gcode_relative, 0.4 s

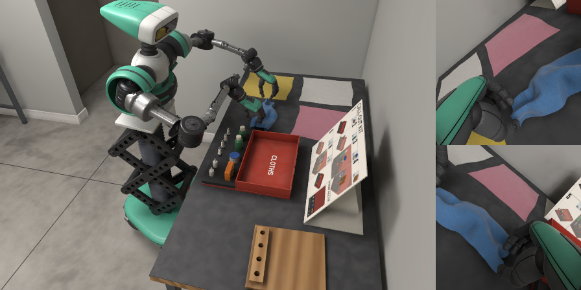R 491 66 48, 1 8 -100, 100 7 2, 26, tips 15 26 124, 21 67 125, 4 68 125, -12 68 121, -27 70 109. L 520 275 50, 0 -8 -100, -99 11 -1, 26, tips 15 -26 125, 21 -67 125, 4 -67 125, -13 -68 122, -28 -70 109. Base. Camera 722 -1254 975, -23 74 -63, 96 26 -5

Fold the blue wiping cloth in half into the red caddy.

T1 G91 G1 X5.5 Y1.5 Z-10.5 A-0.4 B0.3 C0.0 S26.1
T2 G91 G1 X-0.3 Y0.7 Z-6.4 A-0.3 B-0.4 C0.0 S26.4
